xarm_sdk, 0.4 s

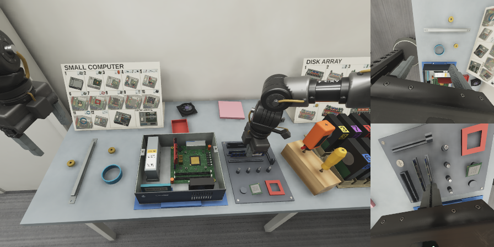R 514 -271 61, 0 0 -100, -100 1 0, 2. L 431 310 306, 0 0 -100, 97 -23 0, 87. Base. Head -3 47. Camera 131 -5 651, 68 -3 -73, -5 -100 0
right.set_servo_cartesian([513.8, -270.9, 61.1, -179.8, 0.2, -90.4])
right.set_gripper_position(17)
left.set_servo_cartesian([430.7, 310.4, 306.2, 180.0, 0.0, 76.7])
left.set_gripper_position(675)
base.move(0.0, 0.0, 0.0)
head.move(-2.9, 46.9)

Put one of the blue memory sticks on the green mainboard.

right.set_servo_cartesian([505.0, -232.5, 140.1, -180.0, 0.1, -90.3])
right.set_gripper_position(0)
left.set_servo_cartesian([430.3, 310.9, 306.4, 180.0, 0.0, 76.7])
head.move(-2.8, 47.0)
